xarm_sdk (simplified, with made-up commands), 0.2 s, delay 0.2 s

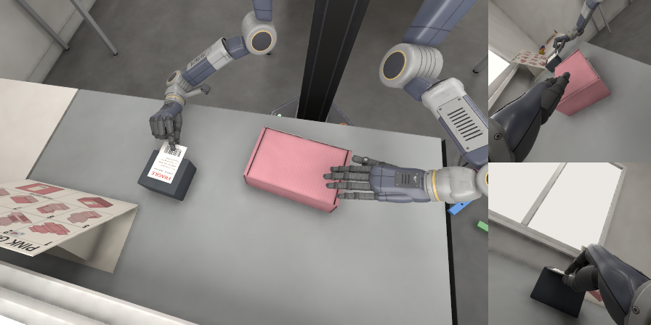R 491 -379 79, 84 30 -44, 47 -2 88, 0, tips 15 39 125, 16 54 126, 6 43 74, -10 40 66, -21 39 59. L 490 150 92, 2 -18 -98, 1 98 -18, 28, tips 56 -104 74, 27 -141 100, 4 -153 102, -18 -145 97, -39 -123 85. Base. Camera 713 -28 682, -34 -21 -92, -28 95 -11
right.set_servo_cartesian([491.1, -378.9, 79.3, 116.5, -9.3, 105.2])
right.set_gripper_position(0)
right.move_thumb(14.9, 39.5, 125.1)
right.move_index(16.2, 54.5, 126.4)
right.move_middle(6.3, 43.3, 74.2)
right.move_ring(-9.8, 40.0, 66.2)
right.move_little(-21.4, 38.9, 59.5)
left.set_servo_cartesian([490.3, 149.8, 91.6, -169.8, 1.5, 179.8])
left.set_gripper_position(251)
left.move_thumb(55.7, -103.8, 74.1)
left.move_index(26.6, -140.8, 100.4)
left.move_middle(4.1, -153.3, 101.5)
left.move_ring(-17.8, -145.0, 97.3)
left.move_little(-39.4, -122.5, 85.2)
base.move(0.0, 0.0, 0.0)

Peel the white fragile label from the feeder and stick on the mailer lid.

right.set_servo_cartesian([491.8, -379.0, 78.9, 116.6, -9.3, 105.2])
right.set_gripper_position(4)
right.move_thumb(16.9, 52.4, 119.6)
right.move_index(18.2, 41.7, 120.2)
right.move_middle(6.3, 43.4, 69.9)
right.move_ring(-9.8, 40.0, 62.1)
right.move_little(-20.4, 38.9, 56.5)
left.set_servo_cartesian([490.7, 149.8, 91.3, -169.8, 1.4, 179.8])
left.set_gripper_position(247)
left.move_thumb(55.7, -103.8, 74.0)
left.move_index(27.0, -143.4, 97.0)
left.move_middle(4.0, -153.3, 101.5)
left.move_little(-39.5, -122.1, 85.7)
